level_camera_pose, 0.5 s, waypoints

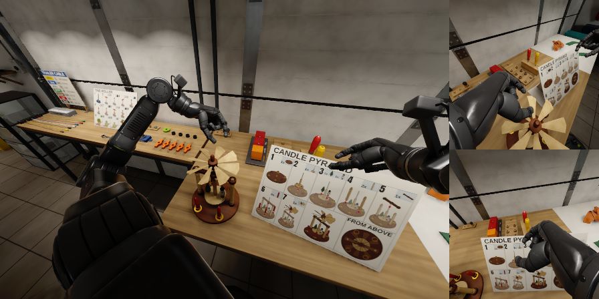R 290 269 279, -46 77 45, 70 0 71, 21, tips 15 21 124, 15 72 126, 6 44 75, -10 40 66, -21 39 59. L -20 288 417, 42 78 -46, -73 0 -68, 22, tips 15 -21 124, 15 -72 126, 7 -43 71, -10 -40 65, -22 -39 58. Base. Head 44 39. Camera 604, 0 64 77, 100 1 0
R573567320454577545570500571021t500500500i500500500m500500500r500500500l500500500 L495572354542578454427500432022t500500500i500500500m500500500r500500500l500500500 B500500500 E500500

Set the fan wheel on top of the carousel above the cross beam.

R573567320454577545570500571022 L505568359546577455430500429022m499500504r500500502l501501501
